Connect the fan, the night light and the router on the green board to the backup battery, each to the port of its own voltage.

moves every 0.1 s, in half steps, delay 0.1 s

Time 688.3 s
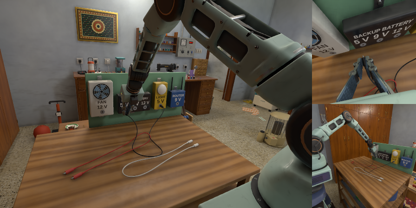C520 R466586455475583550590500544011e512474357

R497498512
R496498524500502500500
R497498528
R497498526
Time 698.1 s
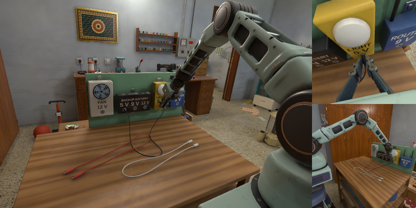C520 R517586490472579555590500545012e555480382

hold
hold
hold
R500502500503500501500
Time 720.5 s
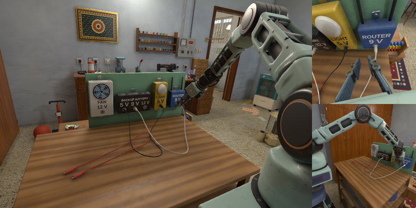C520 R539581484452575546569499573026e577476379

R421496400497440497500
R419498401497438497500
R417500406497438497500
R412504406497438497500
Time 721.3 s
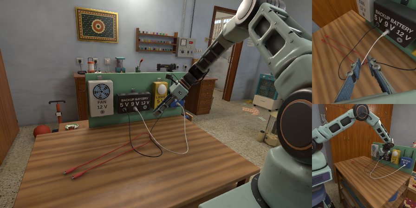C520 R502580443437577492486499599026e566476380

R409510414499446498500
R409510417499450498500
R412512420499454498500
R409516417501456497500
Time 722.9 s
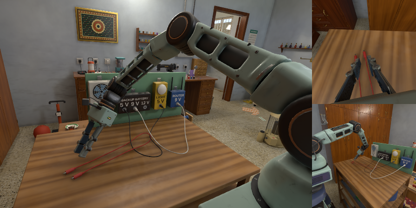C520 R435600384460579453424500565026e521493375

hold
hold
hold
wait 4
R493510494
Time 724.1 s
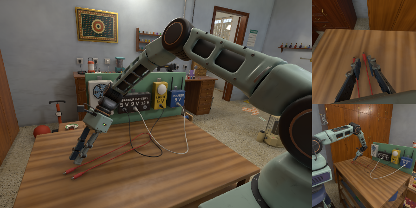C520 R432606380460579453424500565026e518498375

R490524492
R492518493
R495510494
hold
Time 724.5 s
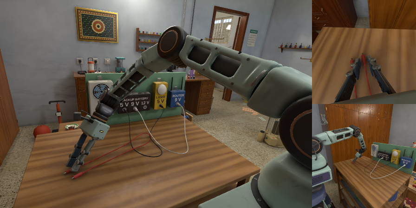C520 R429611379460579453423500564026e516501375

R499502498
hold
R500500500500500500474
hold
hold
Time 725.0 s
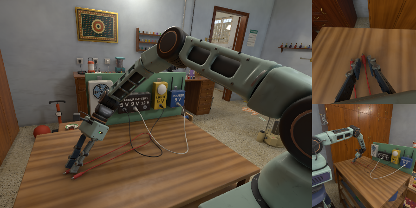C520 R429611378460579453424500564023e516501375

hold
hold
hold
hold
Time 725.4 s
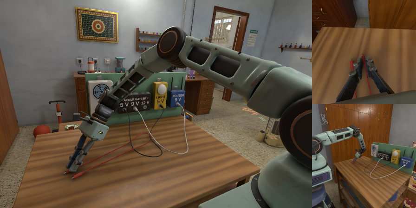C520 R429611378460579453424500564011e516501375

hold
R503482503
R508462507502502499500
R523442520506510495500
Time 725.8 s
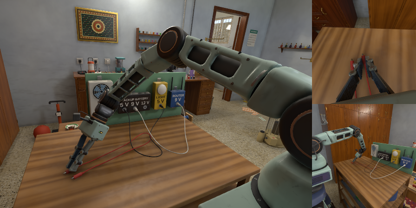C520 R430609379460579453424500565011e517497375

R540434534510520489500
R558432550516534482500
R571438564520548476500e520388442
R579448571519556474500e510404436
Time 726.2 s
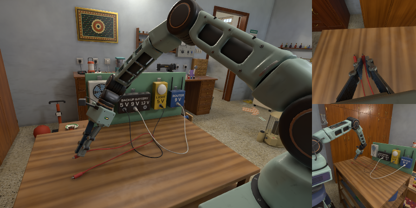C520 R440595388461587469439500579011e523475367

R578458574512558474500e504430441
R578470578509560476500
R580476582506564480500
R580482582502566486500
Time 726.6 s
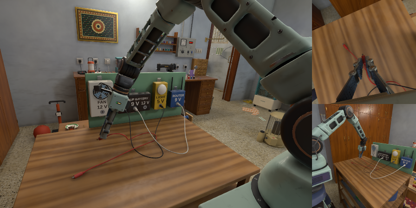C520 R457586404469595494480500598011e525463356

R577486581500564491500
R574492585500566500500
R573496585503566505500
R572500590505564511500
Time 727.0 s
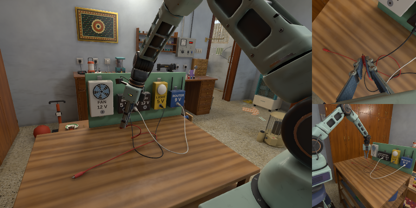C520 R474584422473596508529500596011e528461356

R567502592509562515500
R562506597516560519500
R556508597519558522500
R549510601524554522500
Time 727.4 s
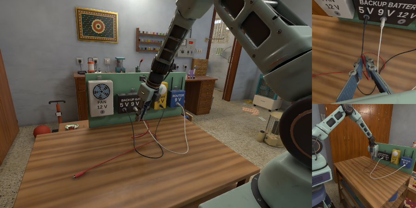C520 R489585443470591529569500572011e535462362

R536512598526546519500
R519510588522536514500
R502506572515522508500
R492504554511510504500
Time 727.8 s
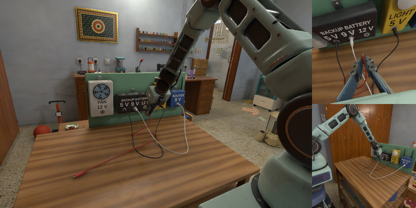C520 R496587463472581552589501546011e539468370

R488502536
R492500517500500500500
hold
hold
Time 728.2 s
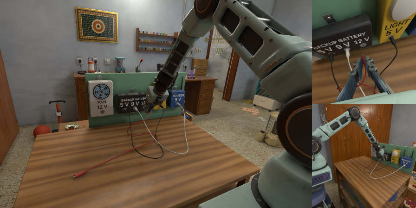C520 R495587470473579555590500544011e537471371

hold
hold
hold
hold
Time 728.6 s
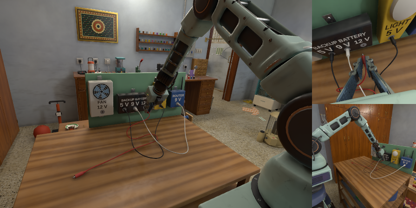C520 R495587469473579555590500544011e537471371

R499498512
R499496522500502500500
R499496527
R499494527502502499500
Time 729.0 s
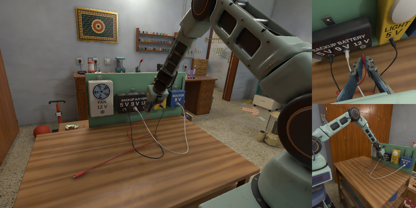C520 R495587473473579555590500543011e534473371

R499496522
R494498516e482512499
R495498513
R492500512
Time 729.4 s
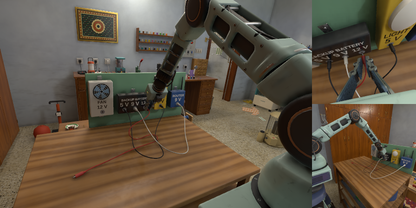C520 R494586477474579556590500543011e531476371

R492500512
R492498517
R490498520
R489496523
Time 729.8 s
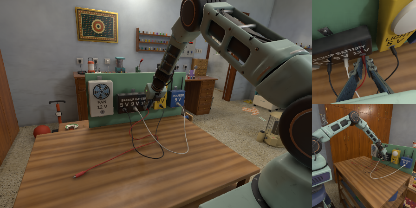C520 R493586479474579555590500543011e528479372

R489494523
R486494526
R487494528
R488496526
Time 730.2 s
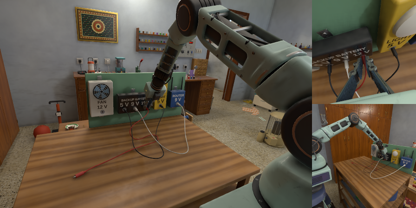C520 R493586480475581553590500543011e526481372

R491498519
R496500511
R498502505
R500502500
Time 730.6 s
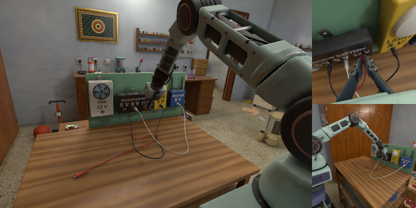C520 R492586480474580555590499543011e528479372

hold
hold
R501500502500500500514
hold
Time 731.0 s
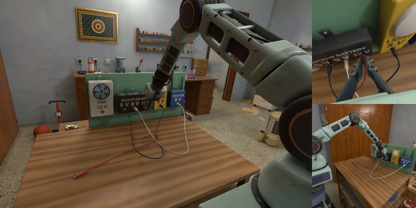C520 R493586480474579556590499543011e529478372

hold
hold
R500500496498500501500
R504492480492492497500
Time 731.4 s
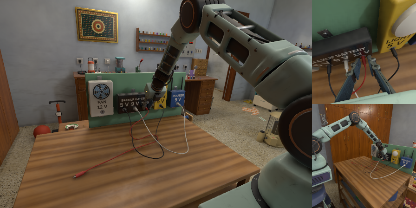C520 R493586480474579556590500543026e529478372

R509482463488480492500
R508478441482468489500
R500478425476458482500
R492482416476448478500
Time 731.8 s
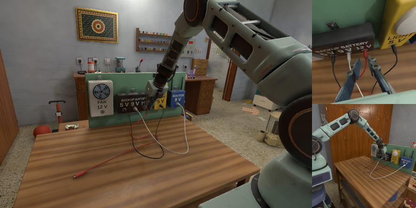C520 R494582470470586542581500559026e531472369

R482486409478440477500
R475492408481434478500e489490485
R466494408486432480500
R462498408493430485500
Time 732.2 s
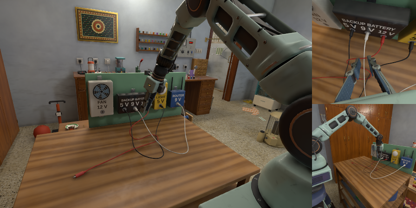C520 R490579451473595515546499589026e530469365

R459502407497428493500
R457504412498430501500
R453506414498432510500
R452512410494432516500
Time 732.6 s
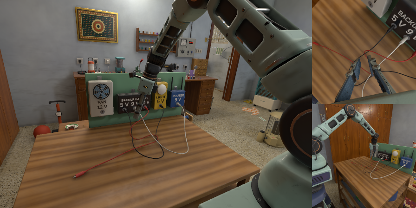C520 R480580431472596499495499600026e532465363

R449512409492434521500
R445516409487436528500e516524530
R440520404481440531500e509542538
R436528404480448527500
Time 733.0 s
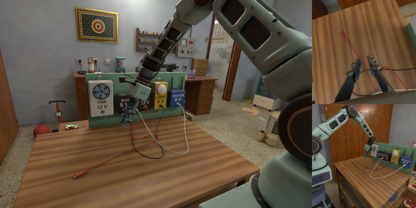C520 R468583410461589476448500585026e535469369

R431536398480456523500
R435540407487476515500
R441544415
R451544432
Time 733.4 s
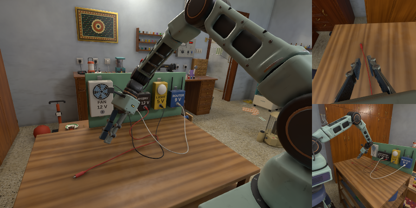C520 R454591390458579456427500569026e530478373

R463544453
R476538472
R485530483
R494516492500500500500
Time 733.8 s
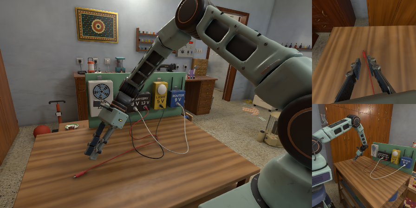C520 R446600380458579456428500569026e526482373

hold
hold
R492510493
R483524486500498500500
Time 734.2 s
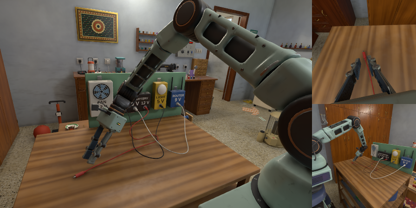C520 R446601379458579456428500569026e525483373

R479532483
R483534486500498500500
R488530488
R489526490
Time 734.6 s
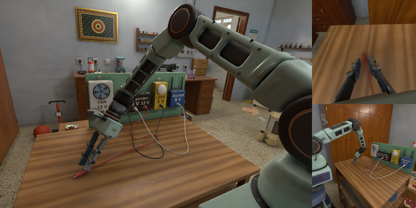C520 R442608376459579455426500568026e521489374

R492518493
R493512494
R497506497e491502495
R499502498
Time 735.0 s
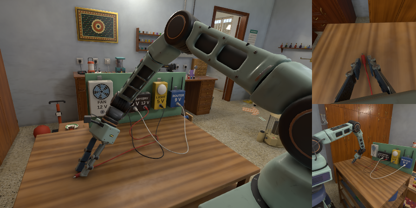C520 R440612374458579455426500568026e520491374

hold
hold
R500500500500500500474
hold
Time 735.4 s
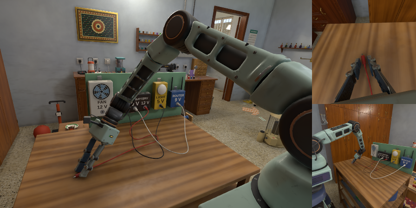C520 R440612374458579455427500568024e519491373

hold
hold
hold
hold
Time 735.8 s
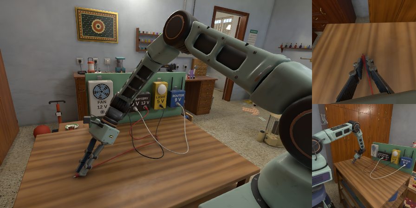C520 R440612374458579455427500568011e519491373

hold
hold
R501482502
R503460505500502500500
R502440514500514500500
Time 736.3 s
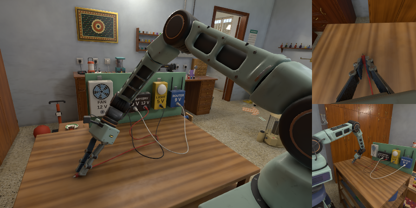C520 R440609375458579455427500568011e521488373

R503428525500530500500
R506428541500546500500
R508434551498558501500
R507448558498562501500
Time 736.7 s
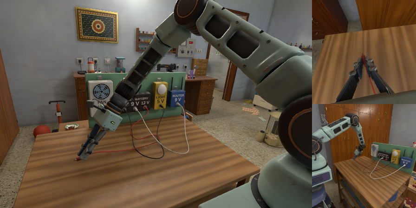C520 R441594382448579468448500585011e530473369

R506460561500562500500
R505470564500564500500
R507476567500564500500e515470480
R505484568500564500500e507480486
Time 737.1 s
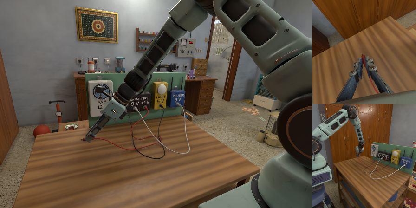C520 R443585395439579496494500600011e535464364

R502490567500564500500e503490492
R501496568502564499500
R501500572503564501500e488510503
R498504576503564501500e478518506
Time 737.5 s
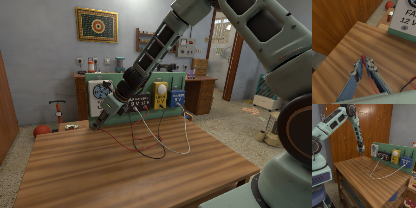C520 R443584411445579525542500591011e534464363

R495506579500562500500e461526502
R491510581500560500500e450534501
R488512578502554499500e453544508
R485510573503544501500e461550516
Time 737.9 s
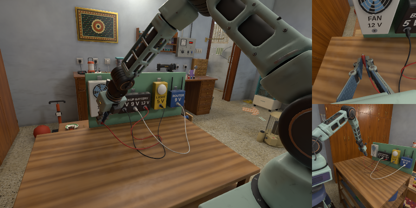C520 R443586428462579547578500562011e525471364

R483508563501534502500
R481504550501518502500
R485502534
R493500519
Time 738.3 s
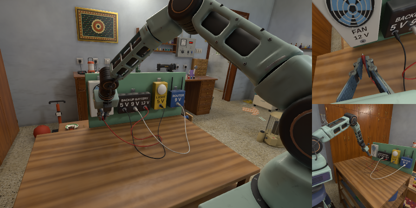C520 R440588440473580554590500545011e521480368

hold
hold
hold
R500500500500502500500
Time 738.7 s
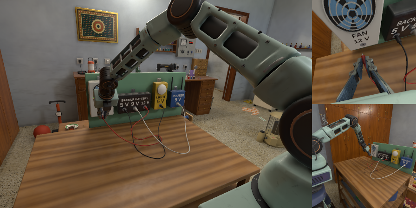C520 R439588442472579555589500545011e521480368

R498500501
R498498510
R498494521500502500500
R501492526
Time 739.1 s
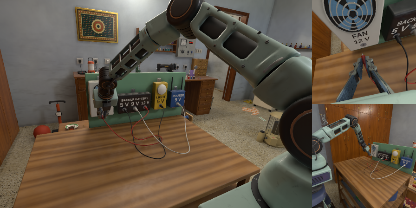C520 R439588443473579555590500544011e521482369

R501494526500502500500
R497496521502502499500
R494500516
R492500512
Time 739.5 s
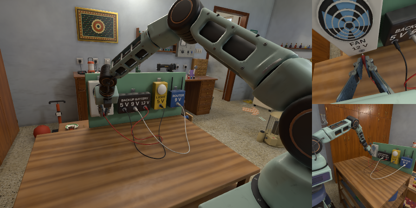C520 R439587448474579556591500542011e521485371

R492498512501500502500
R493498514
R492498517
R491496519
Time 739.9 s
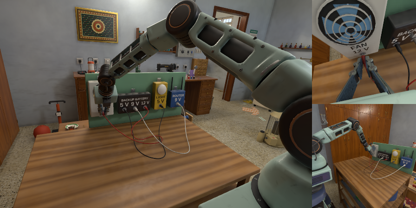C520 R437586450474579555591500542011e521487372

R489496525
R488494527
R486494531
hold
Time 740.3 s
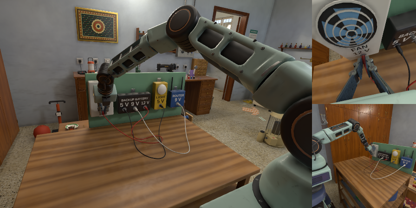C520 R436586452475580554591500542011e521490374

hold
R493496514
R496500506
R500500500
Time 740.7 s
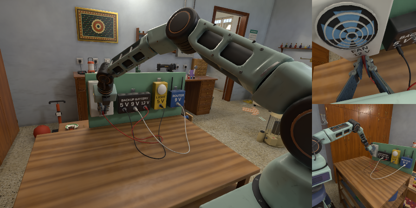C520 R436586452475580555591500542011e521489373

R503500497
hold
hold
R503500497499500498514
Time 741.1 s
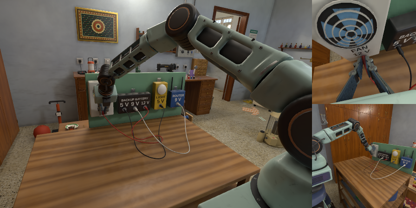C520 R436587452473579556591500543011e521488373

hold
hold
hold
R501498497
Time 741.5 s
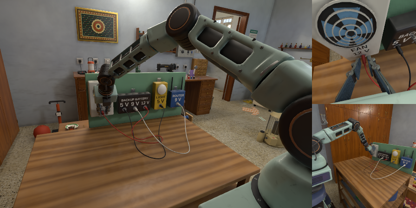C520 R437586452474579556590500543025e521488373

R507484486
R515468471
R525452449
R532446432500502500517
